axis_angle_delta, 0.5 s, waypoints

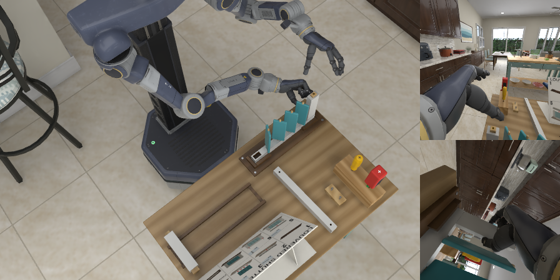R 488 312 130, 97 0 -26, 0 100 1, 21, tips 15 23 124, 16 72 125, 6 45 63, -10 43 56, -22 42 51. L 499 323 362, 63 -46 -63, -77 -45 -44, 96, tips 15 12 123, 21 -106 124, 4 -106 125, -13 -107 122, -28 -104 102. Base. Camera 1029 -437 1779, -37 20 -91, 62 78 -8

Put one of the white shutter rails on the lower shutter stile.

right position: 0.1 0.0 -0.1; rotation: -0.62 0.73 -0.29 0.1; gripper: 2.8; thumb: 0.1 -0.6 0.0; index: 0.1 0.5 0.0; middle: 0.0 0.0 0.0; ring: 0.0 0.0 0.0; little: 0.0 0.0 0.0
left position: 0.0 0.0 0.0; thumb: 0.0 0.0 0.0; index: 0.0 0.0 0.0; middle: 0.0 0.0 0.0
base: 0.0 0.0 0.0
